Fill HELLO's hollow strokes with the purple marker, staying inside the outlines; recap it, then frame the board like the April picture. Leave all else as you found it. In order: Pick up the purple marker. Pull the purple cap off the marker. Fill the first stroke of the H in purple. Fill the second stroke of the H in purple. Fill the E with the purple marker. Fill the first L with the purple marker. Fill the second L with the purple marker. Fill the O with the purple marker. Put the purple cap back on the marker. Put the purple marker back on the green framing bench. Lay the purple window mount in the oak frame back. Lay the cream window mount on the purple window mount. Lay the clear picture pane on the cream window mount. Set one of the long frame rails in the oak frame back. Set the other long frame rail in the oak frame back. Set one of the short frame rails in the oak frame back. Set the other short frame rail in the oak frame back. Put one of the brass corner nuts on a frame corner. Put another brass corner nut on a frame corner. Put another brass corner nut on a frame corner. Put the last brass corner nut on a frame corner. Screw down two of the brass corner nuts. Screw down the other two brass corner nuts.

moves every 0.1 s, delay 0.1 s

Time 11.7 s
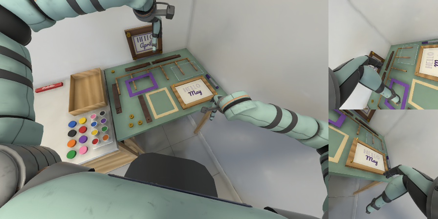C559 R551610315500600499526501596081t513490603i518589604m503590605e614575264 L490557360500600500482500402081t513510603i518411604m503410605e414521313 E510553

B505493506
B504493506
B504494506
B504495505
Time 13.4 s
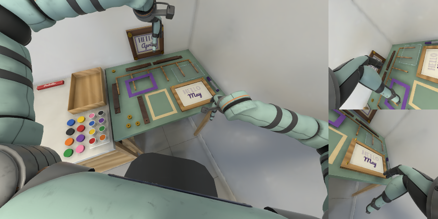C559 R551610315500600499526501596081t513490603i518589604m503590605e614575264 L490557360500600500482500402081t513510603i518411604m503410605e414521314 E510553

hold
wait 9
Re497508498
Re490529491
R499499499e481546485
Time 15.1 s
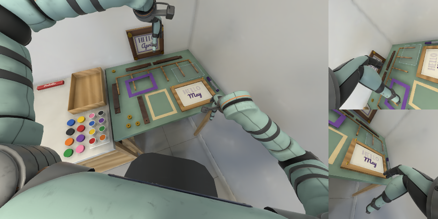C559 R551610315500600499526501596081t513490603i518589604m503590605e598602254 L490557360500600500482500402081t513510603i518411604m503410605e414521314 E510553

R499498499e449537484
Re451529486
Re469516492
R500498499
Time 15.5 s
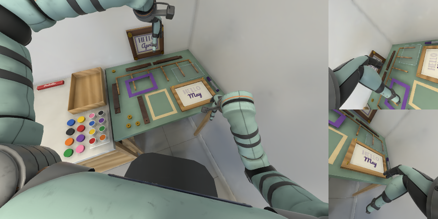C559 R552610315500600499526501596081t513490603i518589604m503590605e579614248 L490557360500600500482500402081t513510603i518411604m503410605e415521314 E510553

hold
hold
hold
B502497502
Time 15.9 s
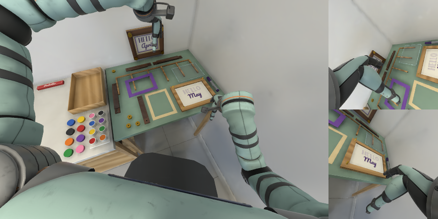C559 R552610315500600499527501596081t513490603i518589604m503590605e579614248 L490557360500600500482500402081t513510603i518411604m503410605e414521314 E510553

B509487510
B518475521
B525466528
R507502502 B526465529
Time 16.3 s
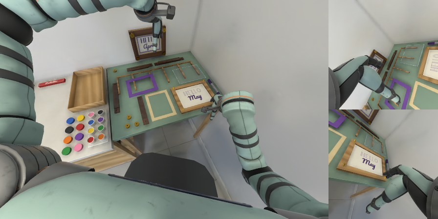C559 R553609316501600500527500596081t513490603i518589604m503590605e582614250 L491557361501600500482500402081t513510603i518411604m503410605e418521315 E510553

B521470524
B512482514
hold
hold
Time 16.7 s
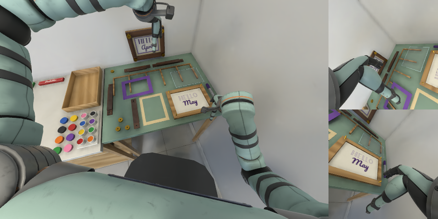C560 R550610314500600499526501596081t513490603i518589604m503590605e575614247 L489557359499600500482500402081t513510603i518411604m503410605e410520312 E510553

hold
hold
hold
hold
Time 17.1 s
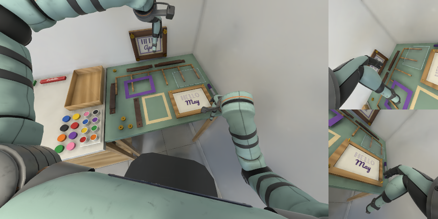C559 R552610315500600499526501596081t513490603i518589604m503590605e579614248 L490557360500600500482500402081t513510603i518411604m503410605e415521314 E510553

hold
hold
hold
hold
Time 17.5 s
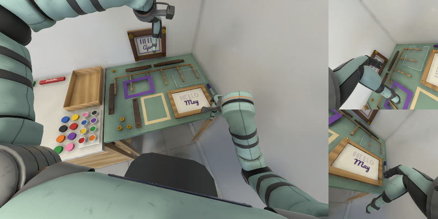C559 R552610315500600500526500596081t513490603i518589604m503590605e579614248 L490557360500600500482500402081t513510603i518411604m503410605e415521314 E510553

R504503509501507499500t500505501i500495501m500494500 L488514493500504500500
R509506519503515497500t500511501i500489501m500489500 L476528487500507500500
R508507522504517496500t500511501i500488501m500488500 L469533484500508500500
R507507522504517496500t500512500i500489500m500488500 L468533484500508500500
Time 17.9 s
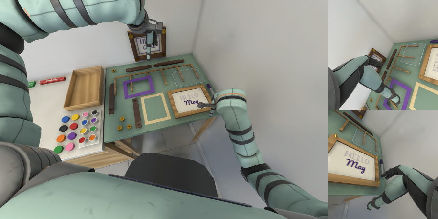C559 R554612322504600502543496590068t513499605i518579606m503580605e578613251 L481567356500600501474501404081t513510603i518411604m503410605e403527310 E510553

R508507521504517497500t500511500i500489500m500488500 L470532483499508500500
R509507521504517497500t500512500i500489500m500488500e496494515 L471532483499509500500
R509507521504517497500t500506500i500497500m500498500e495493516 L471532484500509500500
R509507522504517497500t502526495i500485497m500492498e492493516 L471533484500508500500
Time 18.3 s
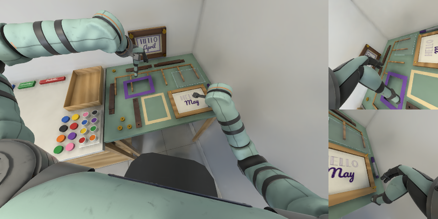C559 R558616332510599505564490576044t513511605i518567606m503567605e576611258 L468582349500600501461501408081t513510603i518411604m503410605e389534300 E510553

R509507522504517497500t500502500i500496500m500496500e490492517 L471533484499508500500
R509508521503517496500t500507499i500494499m500496499e490492518 L471532484499508500500
R509508521503517496500t499492501i500504501m500500501e489491519 L471532484500508501500
R509507522504517497500e488489520 L471532484500508501500
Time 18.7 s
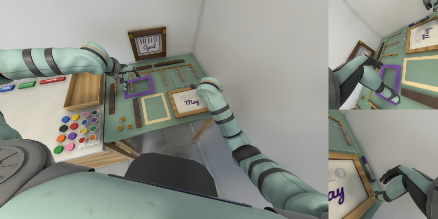C559 R563620342517598506581483556030t513520604i518561605m504564605e571608265 L455597342500600500450500413081t513510603i518411604m503410605e379537289 E510553

R509507522504517497500e487487520 L474528485500508500500
R509507521504517497500e486485521 L478524487500507500500
R508506519504515497500e487485520 L485517491500504500500
R507505516503513498500e489485519 L491509495500502500500
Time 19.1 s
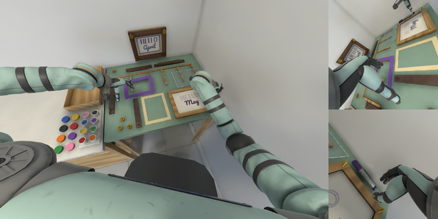C559 R567624352523597506591476533036t513515604i518563605m503564605e565602274 L445609337500600501442501419081t513510603i518411604m503410605e374537281 E510553

R505504511502509499500 L497503497
R504501506502505499500
R502499502
hold
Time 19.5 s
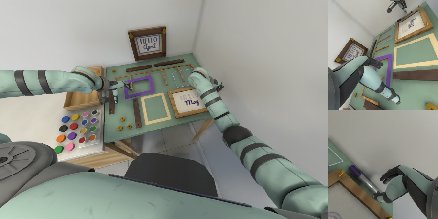C559 R568625355525597506594474523036t513515604i518563605m503564605e562599278 L444610337500600500441501419081t513510603i518411604m503410605e374537280 E510553

R500499499500500500500
hold
hold
hold
hold
